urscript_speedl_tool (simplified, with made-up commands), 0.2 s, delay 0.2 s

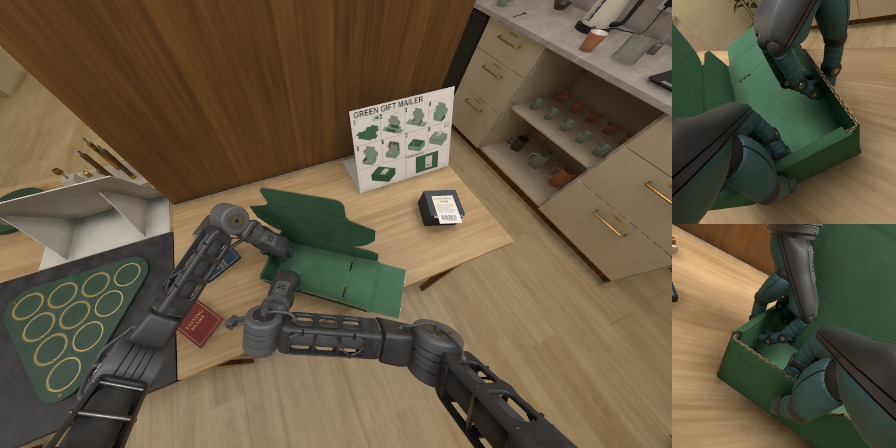R -143 671 168, 2 99 12, 14 -12 98, 0, tips 15 40 125, 21 57 125, 4 54 126, -12 52 122. L -190 683 271, -13 99 7, -98 -14 17, 4, tips 14 -36 124, 22 -54 123, 6 -56 122, -10 -44 55. Base. Head 0 60. Camera 1505, 0 87 50, 100 0 0

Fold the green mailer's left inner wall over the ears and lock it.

right: speedl(in_tool([-0.004, 0.003, 0.015, 0.05, -0.02, 0.05]), a=5)
right: rq_move(255)
right: set_thumb([0.005, 0.043, -0.032])
right: set_index([-0.001, -0.018, -0.013])
right: set_middle([0.002, -0.009, -0.005])
right: set_ring([0.002, -0.017, -0.008])
left: speedl(in_tool([0.000, 0.000, 0.000, 0.00, 0.00, 0.00]), a=5)
left: rq_move(255)
left: set_thumb([0.000, 0.000, 0.000])
left: set_index([0.000, 0.000, 0.000])
left: set_middle([0.000, 0.000, 0.000])
left: set_ring([0.000, 0.000, 0.000])
set_base([0.000, 0.000, 0.00])
set_head([0.00, 0.00])
